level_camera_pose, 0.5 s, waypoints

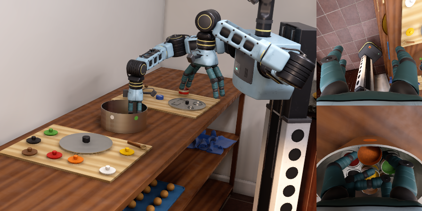R -59 715 2046, 0 100 0, 7 0 -100, 48, tips 19 -31 131, 19 33 132, -19 -19 83, -19 6 118. L 169 429 1544, 1 100 0, -78 0 63, 112, tips 19 66 131, 19 -66 131, -19 -66 131, -19 66 131. Base. Camera 1536, 2 30 95, 100 -6 0
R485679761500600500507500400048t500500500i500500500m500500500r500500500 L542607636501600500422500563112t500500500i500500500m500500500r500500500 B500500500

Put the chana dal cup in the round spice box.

R485679761500600500507500400034t500499500i500496498m500498502r500508495 B500499500
